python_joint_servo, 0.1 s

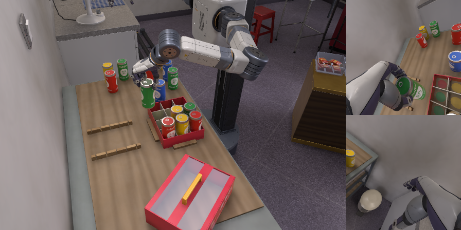R joints 109 69 -77 120 -97 90 -130, 480 -288 1133, 0 0 -100, 100 0 0, 96, tips 15 -12 123, 21 106 124, 4 106 125, -13 107 122, -28 104 102. L joints 87 74 -66 85 108 -79 -33, 542 429 1065, 0 0 -100, -71 71 0, 45, tips 16 -17 124, 24 -77 126, 7 -76 125, -10 -43 56, -22 -41 51. Torso joints 647. Camera 736 1254 1649, -26 -71 -66, -94 34 0
right.servo_j([1.905, 1.210, -1.337, 2.100, -1.693, 1.574, -2.264])
right.gripper.move(0.096)
right.move_thumb(0.015, -0.012, 0.123)
right.move_index(0.021, 0.106, 0.124)
right.move_middle(0.004, 0.106, 0.125)
right.move_ring(-0.013, 0.107, 0.122)
right.move_little(-0.028, 0.104, 0.102)
left.servo_j([1.517, 1.298, -1.159, 1.489, 1.882, -1.387, -0.573])
left.gripper.move(0.045)
left.move_thumb(0.016, -0.017, 0.124)
left.move_index(0.024, -0.077, 0.126)
left.move_middle(0.007, -0.076, 0.125)
left.move_ring(-0.010, -0.043, 0.056)
left.move_little(-0.022, -0.041, 0.051)
torso.move(0.647)

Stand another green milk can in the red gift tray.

right.servo_j([1.904, 1.211, -1.338, 2.099, -1.694, 1.573, -2.266])
left.servo_j([1.494, 1.407, -1.136, 1.522, 1.934, -1.417, -0.636])
left.gripper.move(0.030)
left.move_thumb(0.017, -0.036, 0.121)
left.move_index(0.023, -0.066, 0.123)
left.move_middle(0.006, -0.067, 0.122)
left.move_little(-0.021, -0.040, 0.052)
